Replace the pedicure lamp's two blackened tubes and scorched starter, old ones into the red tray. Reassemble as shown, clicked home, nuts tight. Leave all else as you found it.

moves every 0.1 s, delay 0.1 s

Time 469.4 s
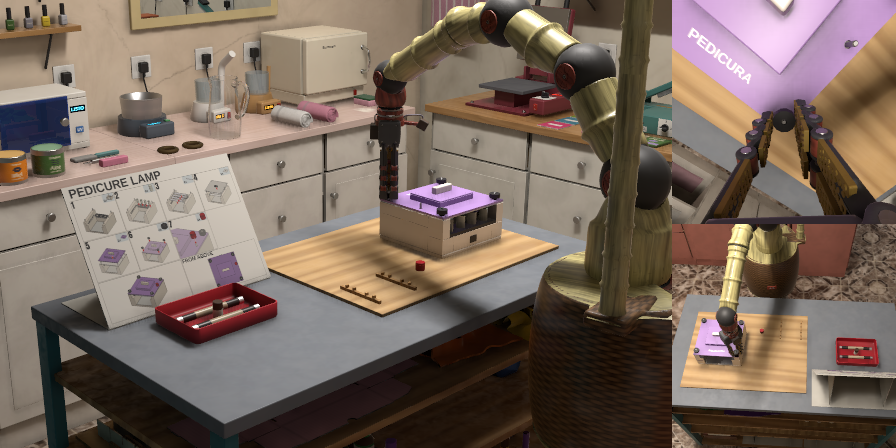C519 R530682851501600500471500404025e586568773

R500498499500561501500
R500498499500561501500
R500498499500561502500
R500498499500561502500
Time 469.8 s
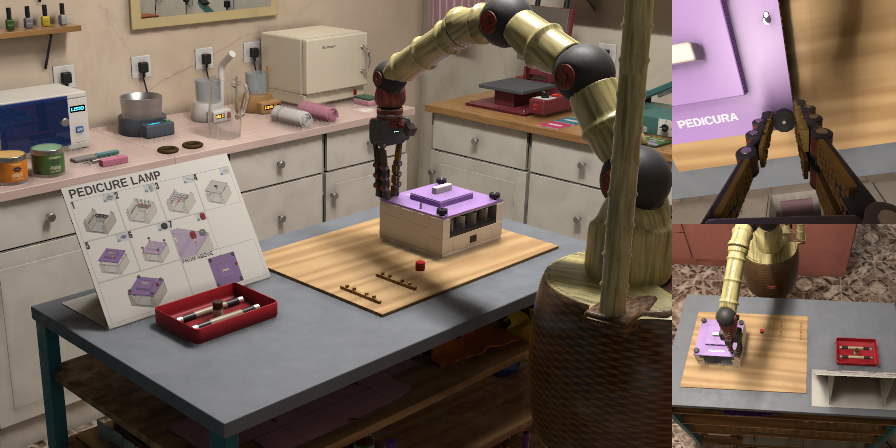C519 R530682851501600499414501450025e586568774

R500498499500561501500
R500498499500561501500
R500498499501561501500
R500498499501561501500
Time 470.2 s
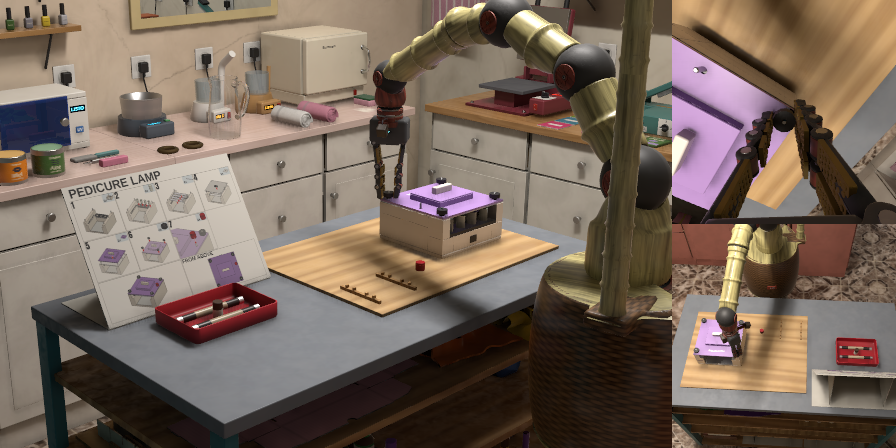C519 R530682851501600499405501532025e586568774

R500498499501561501500
R501498499501561501500
R501498499501561501500
R501498499501560501500
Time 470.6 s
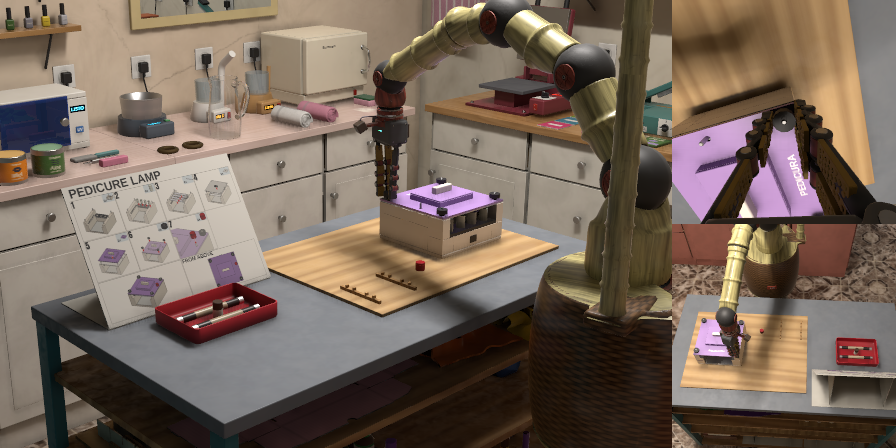C519 R530682851501600499473501596025e586568774

R501498499501550501500
R501498499501536501510
R501498499501520500500
hold
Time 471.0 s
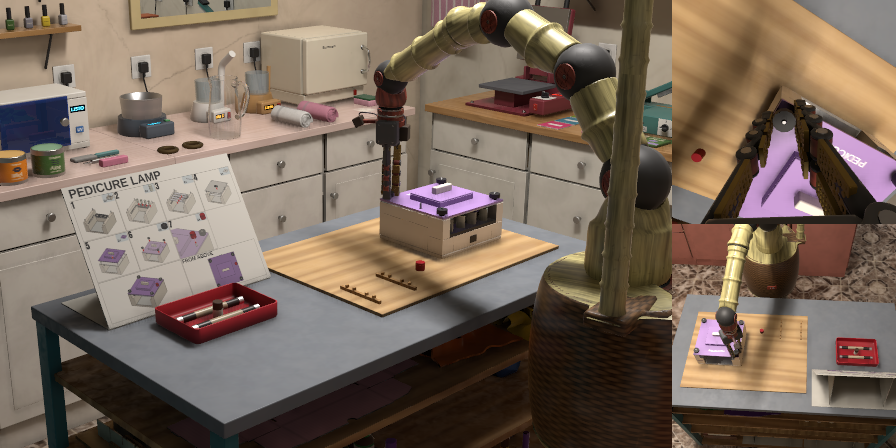C519 R530682851500600500535500594025e586568773

hold
hold
hold
hold
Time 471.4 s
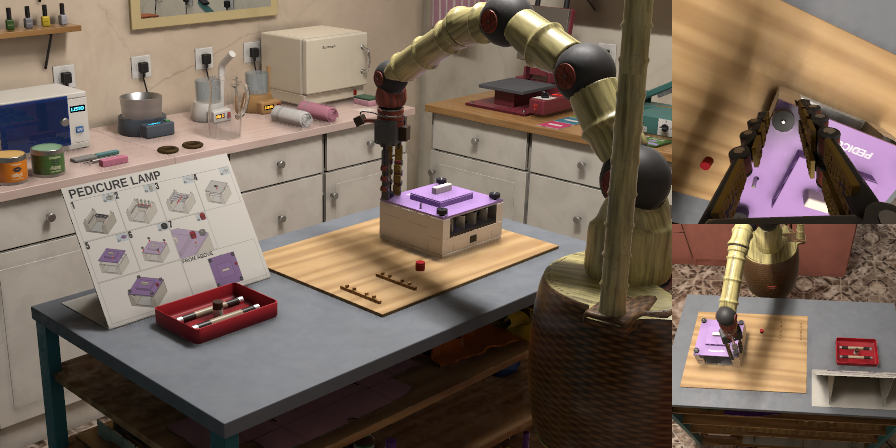C519 R530682852500600500538500593035e586568773

hold
hold
R500498498500488500500
R500498498500474500500
R500498499500458500500
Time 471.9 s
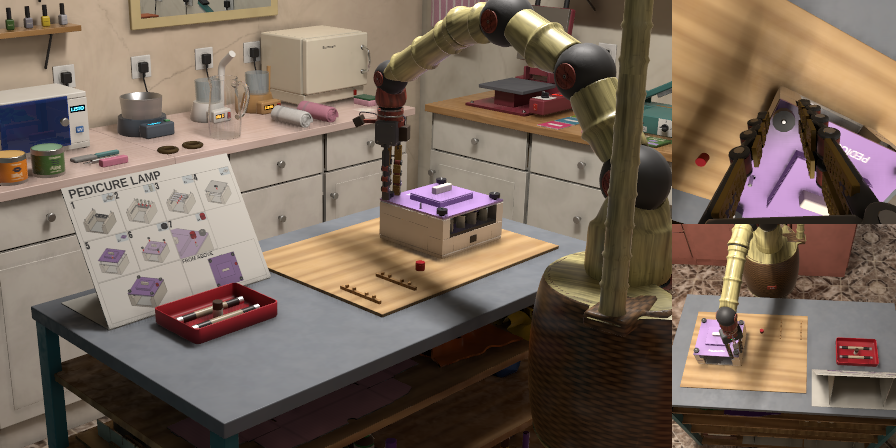C519 R530682851500600500522500598035e586568773

R501498499500447500500
R501498499500441500500
R501498498500439500500
R501498499500439500500
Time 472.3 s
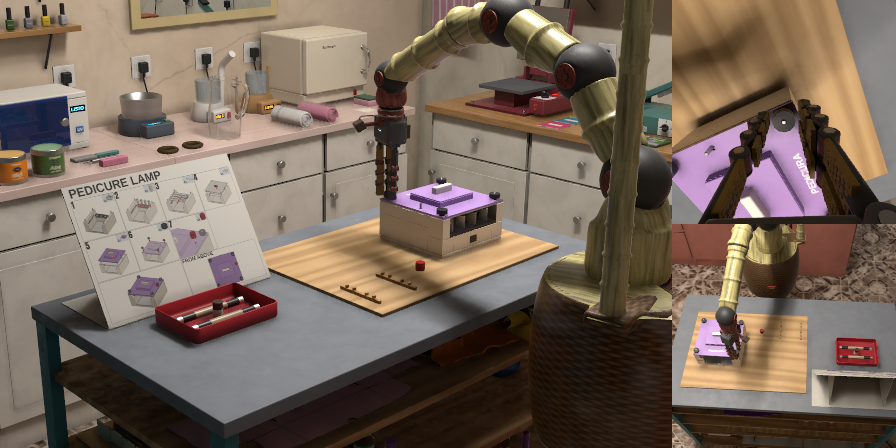C519 R530682851500600500455500590035e586568773

R501498499501439499500
R501499499501439499500
R500499498500439499500
R500498498500439500500
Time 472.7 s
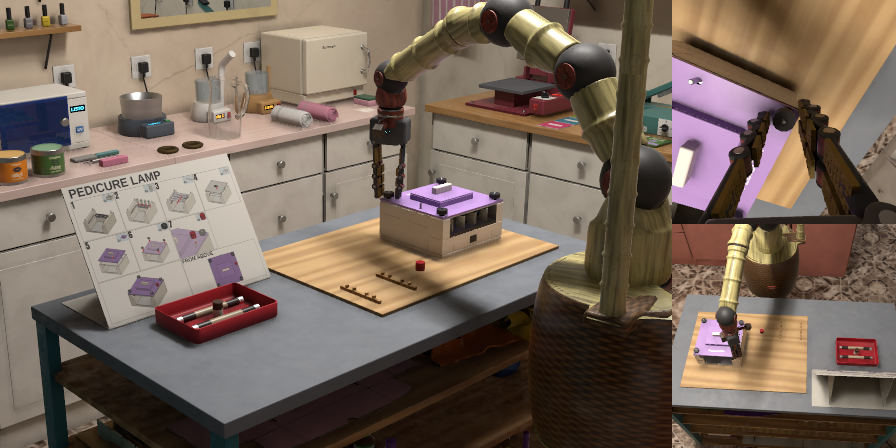C519 R530682851500600500403500524035e586568773

R500498499500439500500
R501498499501439500500
R501498499501439499500
R501498499501439499500
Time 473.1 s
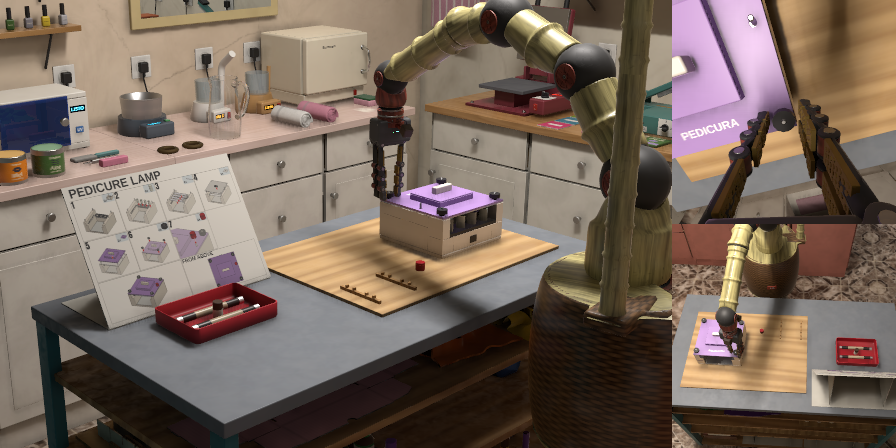C519 R530682851500600500418500443035e586568773

R500498499500439499500
R500498498500439500500
R500498499500439500500
R501498499501439500500
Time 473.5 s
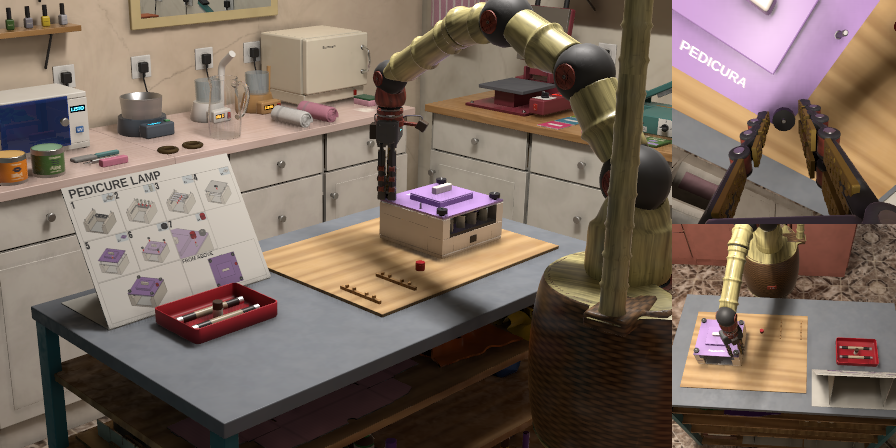C519 R530682851500600500490500400035e586568773

R501498499501439499500
R501498498501439499500
R500498498500439499500
R500498498500439500500
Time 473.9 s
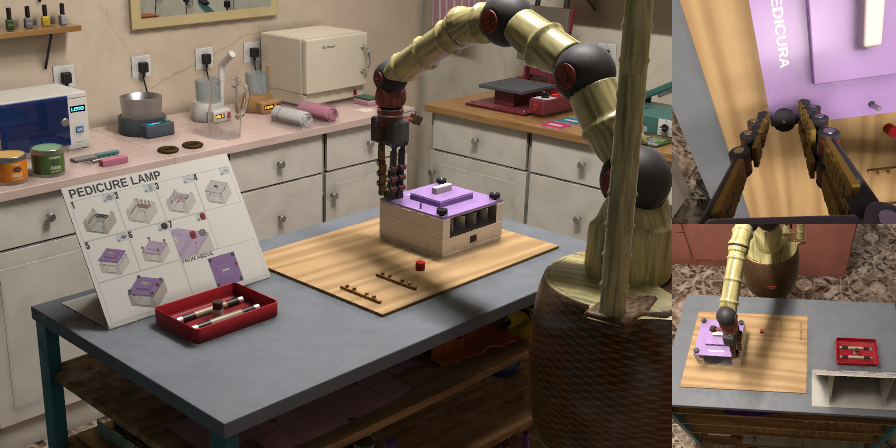C519 R530682851501600500576500435035e586568773

R500498499500441500500
R501498499500451500500
R501498499500464500483
R501498499501480500500
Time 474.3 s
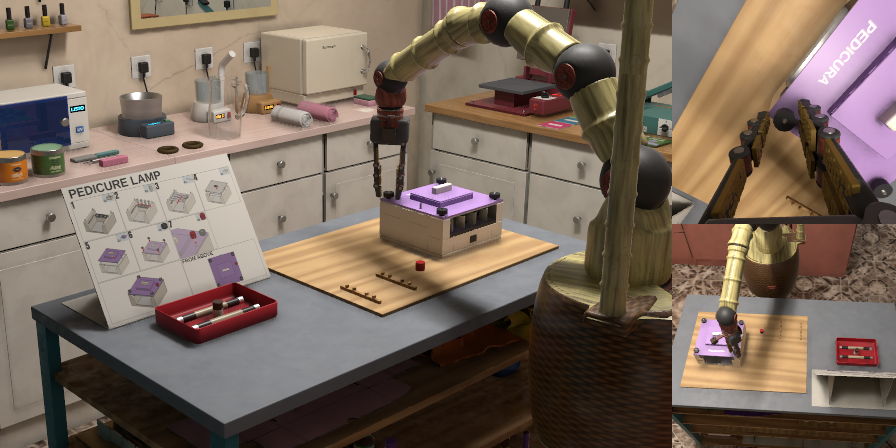C519 R530682851500600500600500494035e586568773

hold
hold
hold
hold
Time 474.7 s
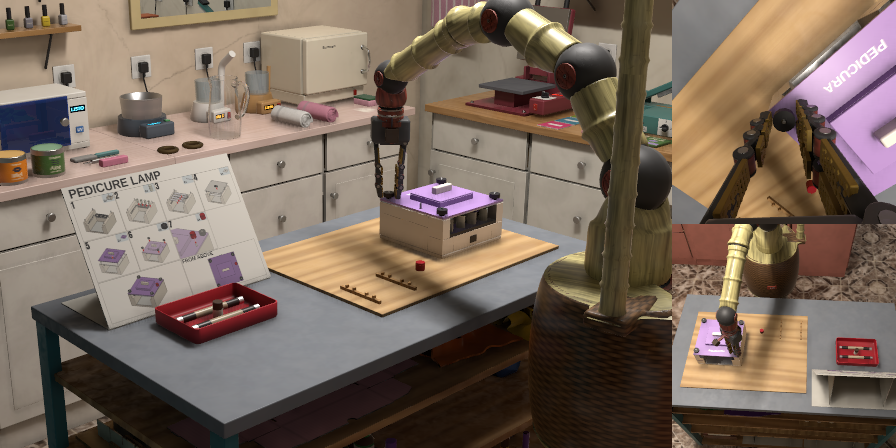C519 R530682852500600501600500506026e586568773

hold
hold
R501498498500502500500
R500498498500512500504
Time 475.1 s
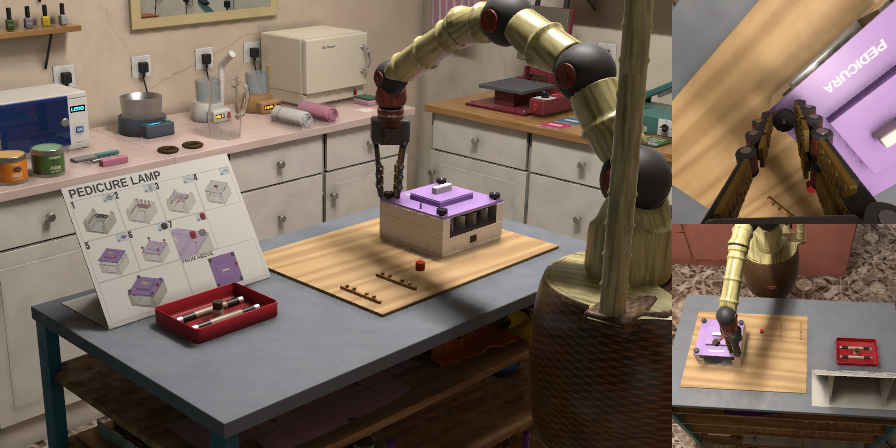C519 R530682852500600501600500505025e586568773

R500498498500525500500
R501499498499541501500
R501499498499553501500
R501499498500560501500
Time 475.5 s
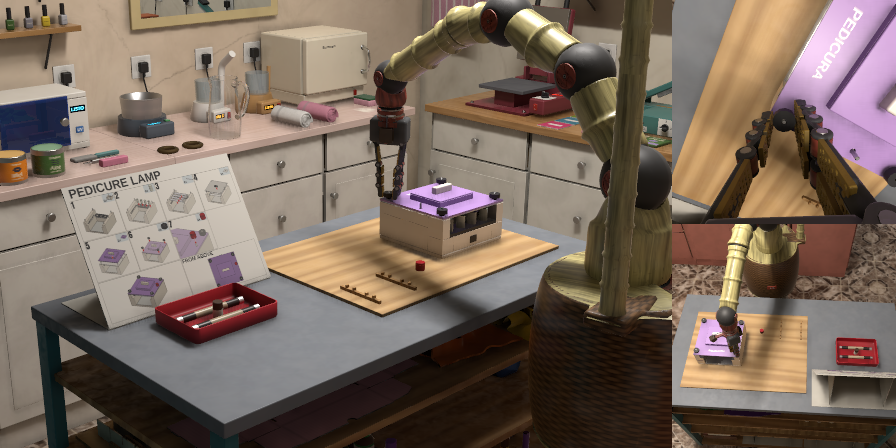C519 R530682852500600500593500464025e586568773

R500499498500561501500
R500499498500561501500
R500499498500561501500
R500499498500561501500
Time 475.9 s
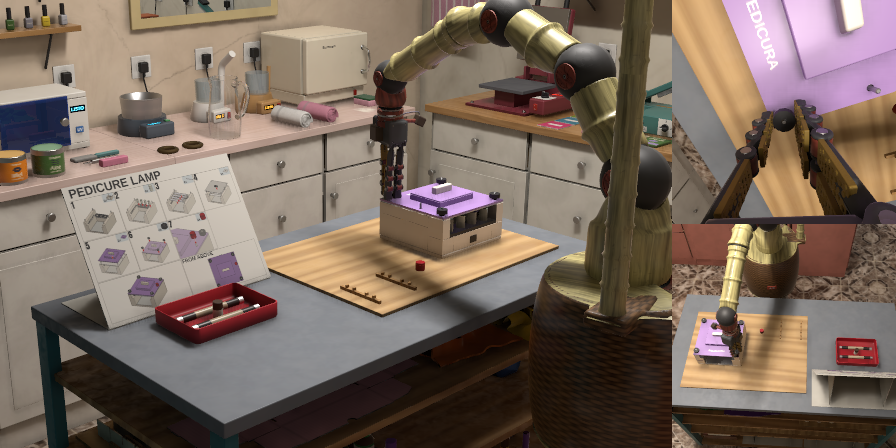C519 R530682852501600500534500406025e586568773

R500499498500561501500
R500499498500561501500
R500499499500561501500
R500499499500561501500
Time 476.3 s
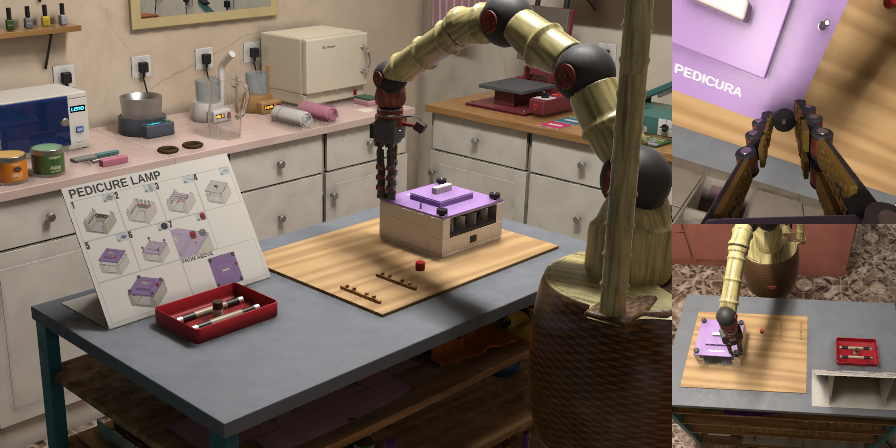C519 R530682851501600500451500413025e586568773

R500499499500561501500
R500499499500561502500
R500499499500561502500
R500499499500561501500
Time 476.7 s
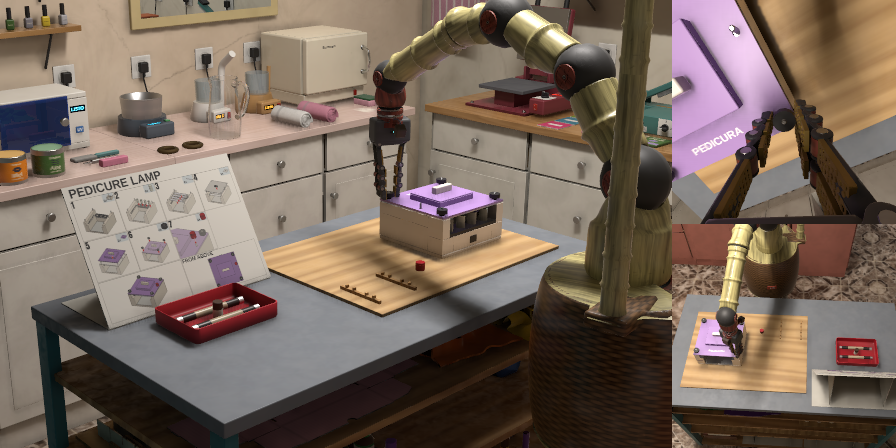C519 R530682851501600500400501490025e586568773

R500499499500561501500
R500499499500561501500
R500499499500561501500
R500499499500561501500
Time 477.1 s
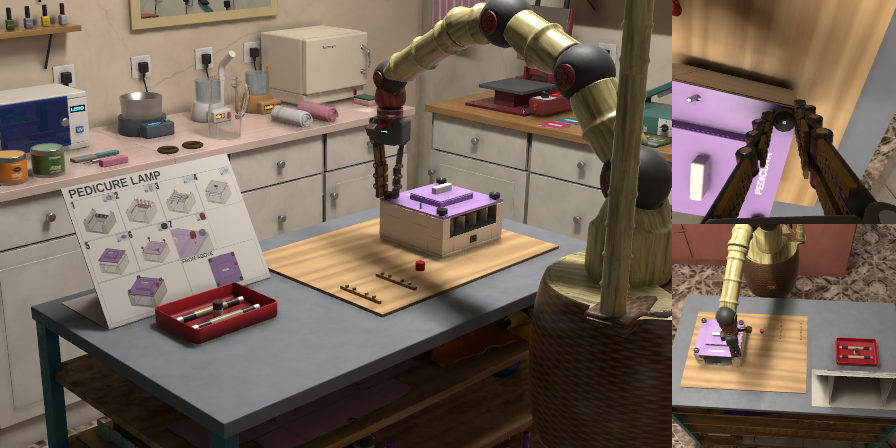C519 R530682851501600499421501561025e586568774

R500499499500561501500
R501499499501561501500
R501499499501559501500
R501498499501550501500
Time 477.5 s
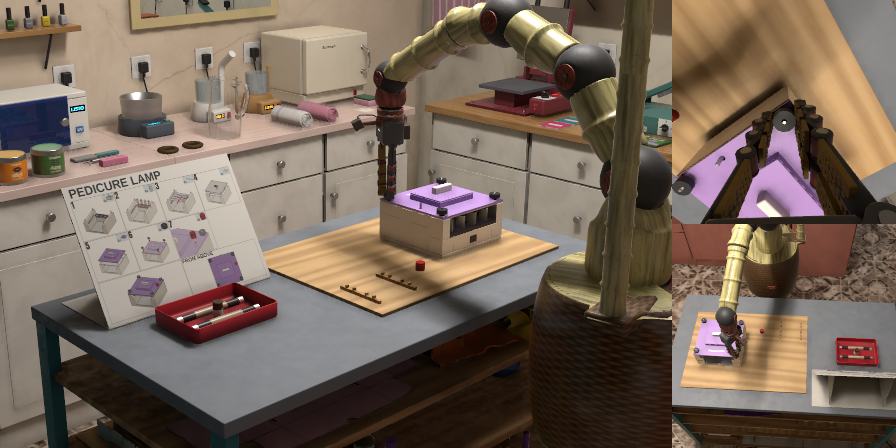C519 R530682851500600499494501600025e586568774

R501498499500537501510
R501498499500520500500
hold
hold
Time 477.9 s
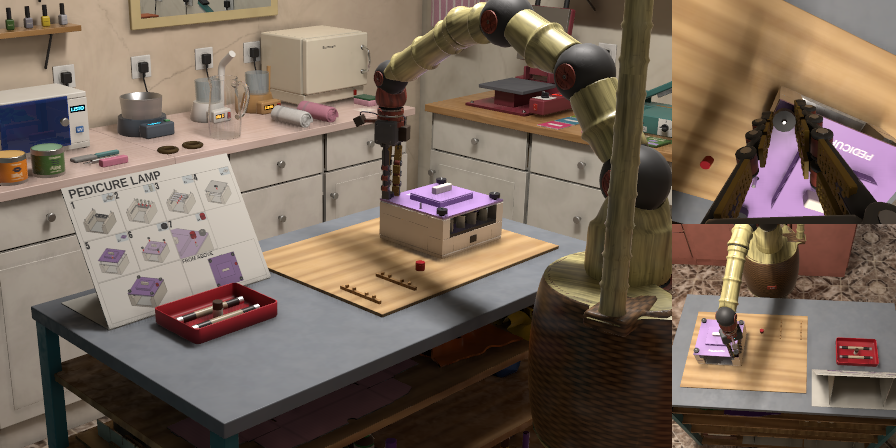C519 R530682851500600500537500593025e586568773

hold
hold
hold
hold
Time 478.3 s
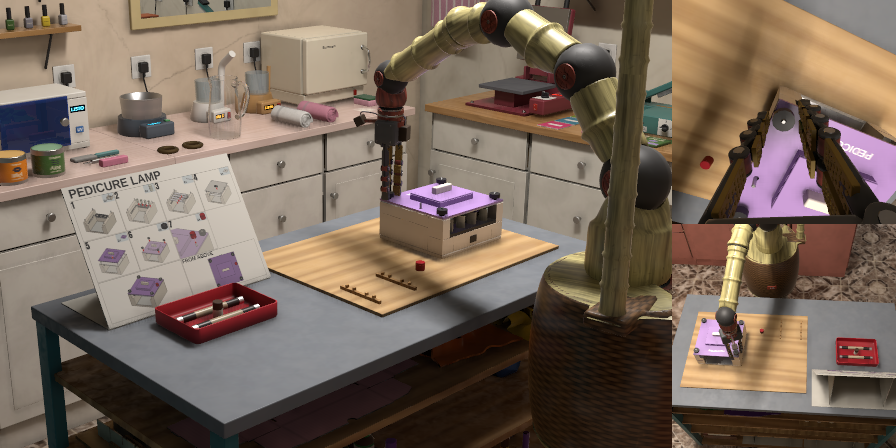C519 R530682851500600500537500593035e586568773

hold
hold
R500498498
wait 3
R500499498501488500500
R500499498501475500500
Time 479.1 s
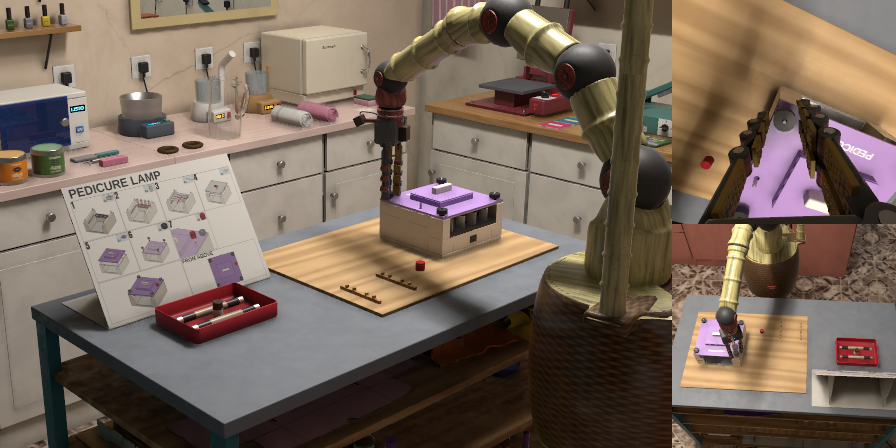C519 R530682851500600500536500593035e586568773

R500498498500458500500
R501497499500447500500
R501498499500440500500
R501498499500439500500
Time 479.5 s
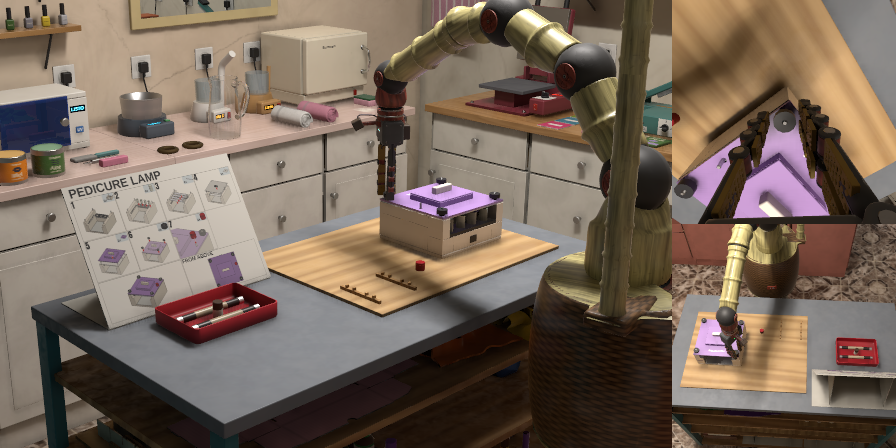C519 R530682851500600500465500594035e586568773

R500498499501439499500
R501498499501439499500
R501498498500439499500
R501498499500439500500
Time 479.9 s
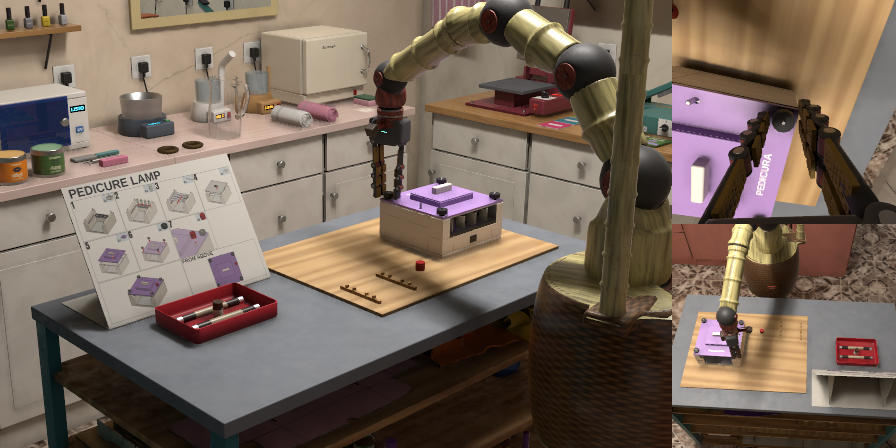C519 R530682851500600500406500534035e586568773

R500498499500439500500
R501499499500439500500
R500498499501439499500
R501498499501439499500
